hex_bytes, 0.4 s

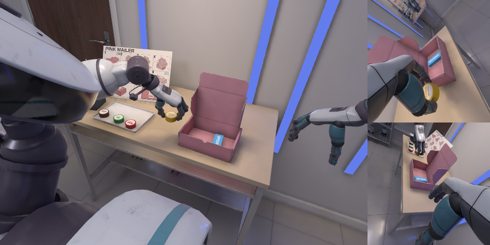R 426 438 506, -1 100 0, -58 0 82, 110, tips 21 -8 153, 30 123 154, 6 123 155. L -34 516 779, 3 95 32, -99 0 11, 45, tips 21 -23 153, 30 -89 154, 6 -89 154. Base. Camera 1445, 2 58 82, 100 -4 0

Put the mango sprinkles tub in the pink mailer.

80080080080080080013F8008008008008008008008008009023597EF800800800BE7800800800800800800800800800800800800
